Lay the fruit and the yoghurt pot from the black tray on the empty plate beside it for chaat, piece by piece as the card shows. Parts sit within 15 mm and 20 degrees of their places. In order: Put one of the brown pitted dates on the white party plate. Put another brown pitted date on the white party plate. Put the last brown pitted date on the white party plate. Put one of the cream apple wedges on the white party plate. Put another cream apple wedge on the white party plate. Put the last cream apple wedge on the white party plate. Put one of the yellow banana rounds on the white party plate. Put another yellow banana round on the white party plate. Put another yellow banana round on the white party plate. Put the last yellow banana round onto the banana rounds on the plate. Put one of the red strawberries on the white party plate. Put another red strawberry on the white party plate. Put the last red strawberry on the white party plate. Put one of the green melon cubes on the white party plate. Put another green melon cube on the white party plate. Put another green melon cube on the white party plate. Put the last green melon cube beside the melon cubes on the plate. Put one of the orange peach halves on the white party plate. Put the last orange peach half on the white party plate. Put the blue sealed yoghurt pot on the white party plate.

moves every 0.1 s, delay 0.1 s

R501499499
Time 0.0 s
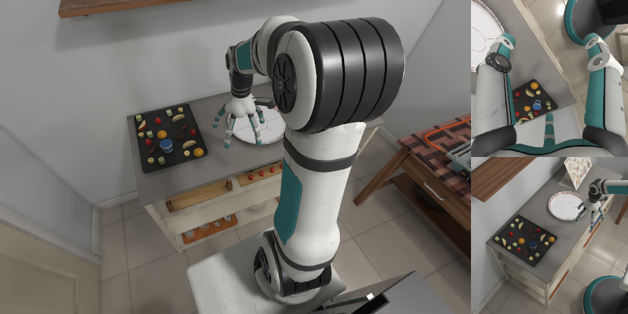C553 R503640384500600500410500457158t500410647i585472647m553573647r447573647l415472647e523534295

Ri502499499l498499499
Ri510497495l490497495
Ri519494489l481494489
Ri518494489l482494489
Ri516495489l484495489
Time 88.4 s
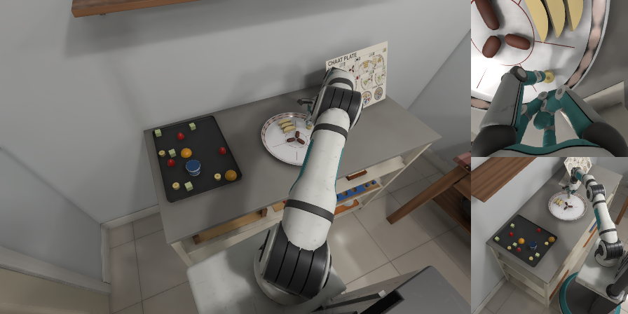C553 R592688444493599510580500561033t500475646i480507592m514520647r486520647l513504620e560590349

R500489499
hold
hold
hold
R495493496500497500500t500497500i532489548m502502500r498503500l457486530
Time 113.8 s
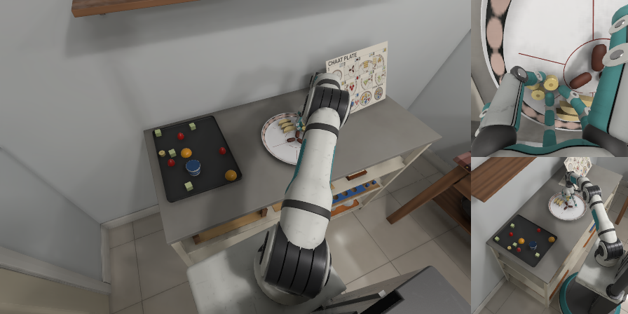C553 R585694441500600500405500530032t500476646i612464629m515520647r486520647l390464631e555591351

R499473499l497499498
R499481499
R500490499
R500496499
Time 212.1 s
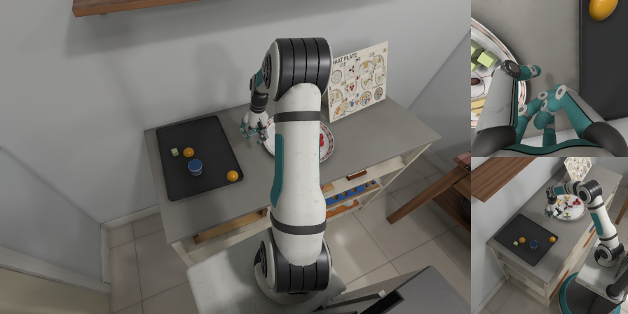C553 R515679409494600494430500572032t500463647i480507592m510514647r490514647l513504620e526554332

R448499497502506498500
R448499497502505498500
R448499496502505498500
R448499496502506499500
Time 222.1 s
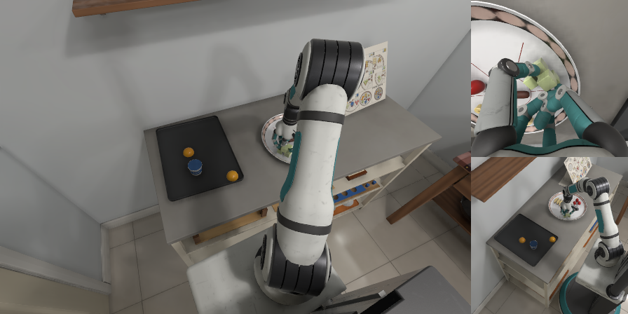C553 R552688405500600500421500561033t500461645i480507592m511514648r490514647l513504620e539555332

Rt500502501
Rt500499502
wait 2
Rt500499500
hold
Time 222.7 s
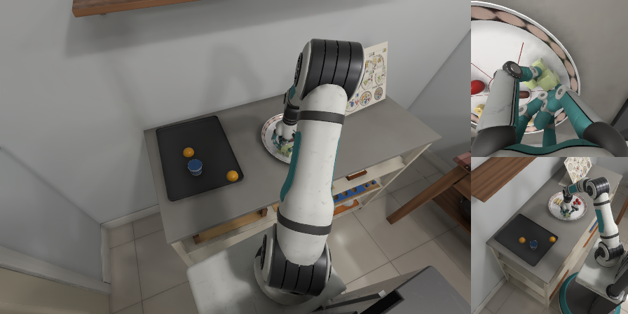C553 R552688405500600500421500561031t500466647i480507592m511514647r489515647l513504620e539555332

R500495499
R500490499
R500483498
R500479498
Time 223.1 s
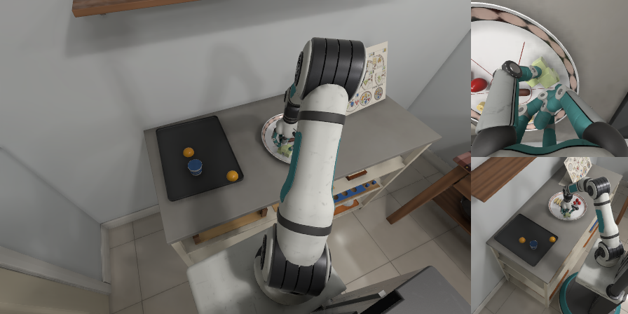C553 R552686405500600500421500561031t500465646i480507592m511514647r489515647l513504620e539554331

R500480499
R500485499
R500491500
hold
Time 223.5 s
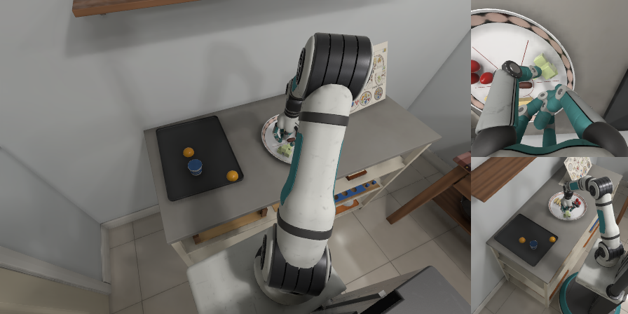C553 R552678405500600501421500561031t500465646i480507592m511514647r489515647l513504620e538551327

hold
hold
R492499499t500505500i532489548m506510500r493510500l457486530
R480499499t500502500i594469558m508513500r491512500l398467526
R466499499t500497500i628458529m510514500r490514500l382462504
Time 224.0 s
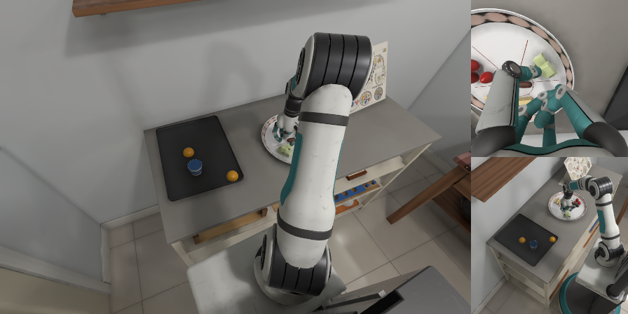C553 R552678405500600500421500561032t500465646i480507594m511515647r489515647l513504621e537551327

R454499498t500492500m509512500r491512500
R448499498t500490500m507510500r493510500
R446500498500501500500l487495489
R446500499i508497493
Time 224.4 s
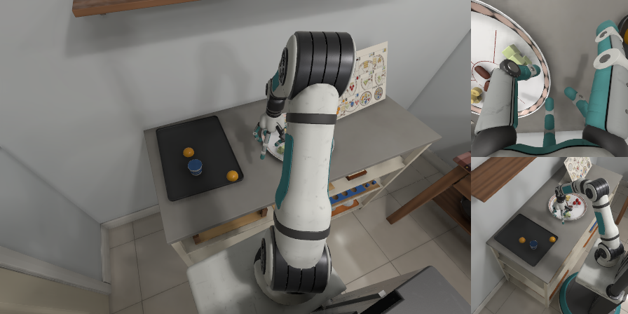C553 R532678405500600500421500561062t500461647i605466636m523532647r477531646l394466635e530550326

R446500499m501501500l496499496
R446500499
R446500498500501501500
R446500498
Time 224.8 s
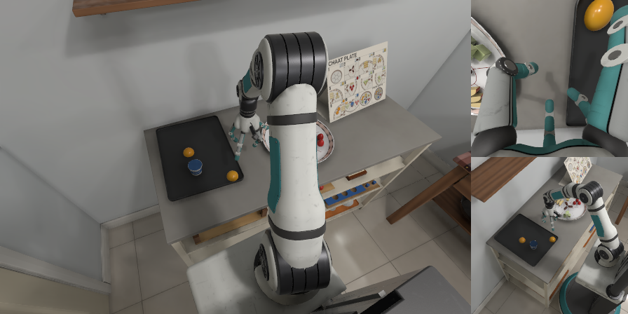C553 R511678405501600500421500562070t500457647i612464630m525535647r475535647l392465634e520551327

R446500499l498499498
R446500499l498499498
R446499499500501501500
R447499499l496499496
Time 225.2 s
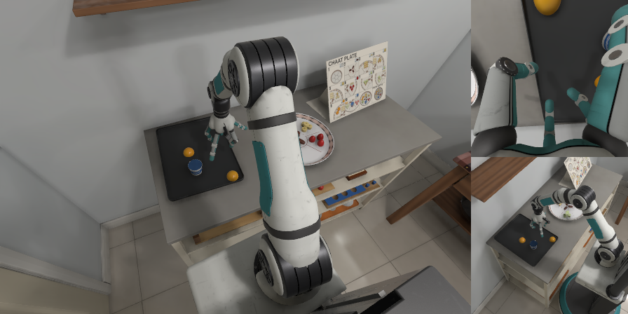C553 R483679404501600500422500563070t500457647i612464629m525535647r475535647l391465633e509554328

R447499499
R450500499
R455500499l498499498
R464501499
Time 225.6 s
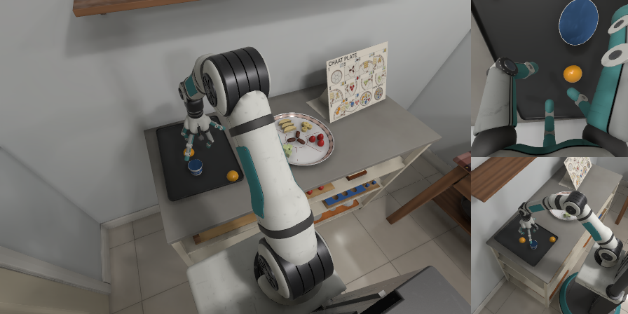C553 R459679404500600500423500563070t500457647i612464629m525535647r475535647l391465633e499559329

R472502499500501501500
R483505500l496499496
R493506500
R499503500
